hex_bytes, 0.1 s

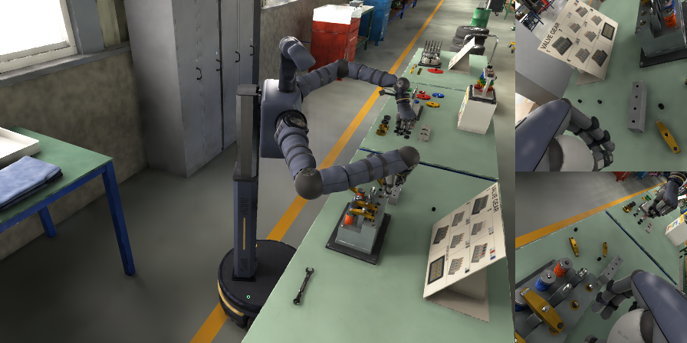R 485 735 1081, 0 100 0, 26 0 96, 26, tips 15 26 125, 24 68 125, 6 67 125, -10 41 66, -21 39 60. L 690 735 1570, 0 100 0, -16 0 99, 0, tips 15 -43 124, 24 -52 125, 6 -51 125, -10 -41 60, -21 -40 55. Base. Camera 1823, 1 53 85, 100 -3 0

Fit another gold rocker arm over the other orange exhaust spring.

800800800800800800B91800800800800800800800800800800800800800800800800800800800800800FFF80080080080080080080080080080080080080080080080080080C
